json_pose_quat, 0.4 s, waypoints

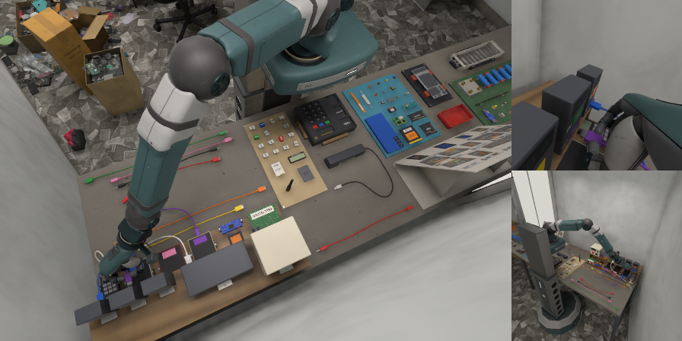R 394 -649 913, 41 -7 -91, -4 -100 6, 4, tips 18 32 107, 18 59 108, 6 45 63. Base. Camera 520 -355 1690, -33 18 -93, 40 92 3
{"arm": {"position": [0.394, -0.649, 0.913], "rotation": [0.035, 0.977, -0.011, 0.209], "gripper": 0.004, "thumb": [0.018, 0.032, 0.107], "index": [0.018, 0.059, 0.108], "middle": [0.006, 0.045, 0.063]}, "base": [0.000, 0.000, 0.000]}

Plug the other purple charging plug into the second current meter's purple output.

{"arm": {"position": [0.396, -0.649, 0.912], "rotation": [0.037, 0.977, -0.011, 0.210], "gripper": 0.000, "thumb": [0.018, 0.042, 0.101], "index": [0.020, 0.048, 0.102], "middle": [0.006, 0.046, 0.062]}, "base": [0.000, 0.000, 0.001]}
